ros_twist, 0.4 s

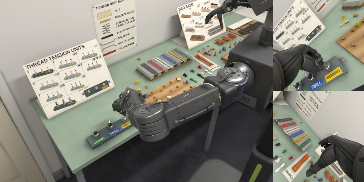R 442 -358 291, 0 0 -100, 100 0 0, 81, tips 13 -10 103, 18 89 104, 3 90 105, -11 90 102, -24 88 86. L 487 347 84, 0 0 -100, -99 13 0, 12, tips 12 -27 105, 20 -53 105, 5 -52 105, -8 -34 51, -18 -34 46. Base. Camera -157 873 933, 54 -53 -65, -72 -69 -4

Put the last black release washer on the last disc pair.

right_twist: {linear: {x: 0.000, y: 0.000, z: 0.000}, angular: {x: 0.00, y: 0.00, z: 0.00}}
right_gripper: {position: 0.081}
right_thumb: {thumb_x: 0.000, thumb_y: 0.000, thumb_z: 0.000}
right_index: {index_x: 0.000, index_y: 0.000, index_z: 0.000}
right_middle: {middle_x: 0.000, middle_y: 0.000, middle_z: 0.000}
right_ring: {ring_x: 0.000, ring_y: 0.000, ring_z: 0.000}
right_little: {little_x: 0.000, little_y: 0.000, little_z: 0.000}
left_twist: {linear: {x: -0.001, y: 0.000, z: -0.024}, angular: {x: 0.00, y: 0.00, z: 0.00}}
left_gripper: {position: 0.000}
left_thumb: {thumb_x: 0.000, thumb_y: 0.000, thumb_z: 0.000}
left_index: {index_x: 0.000, index_y: 0.000, index_z: 0.000}
left_middle: {middle_x: 0.000, middle_y: 0.000, middle_z: 0.000}
left_ring: {ring_x: 0.000, ring_y: 0.000, ring_z: 0.000}
left_little: {little_x: 0.000, little_y: 0.000, little_z: 0.000}
cmd_vel: {linear: {x: 0.000, y: 0.000}, angular: {z: 0.000}}
